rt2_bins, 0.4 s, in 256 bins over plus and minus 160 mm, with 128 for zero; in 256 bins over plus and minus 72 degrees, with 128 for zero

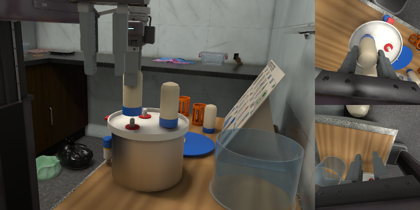R 470 -388 328, 0 -1 -100, -94 -33 0, 26. L 405 -137 265, 0 0 -100, -24 97 0, 43. Base. Camera 636 -704 375, -28 92 -27, 95 30 4

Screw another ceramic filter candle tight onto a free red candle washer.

0 128 128 128 128 128 128 186 128 128 123 128 128 128 154 128 128 128
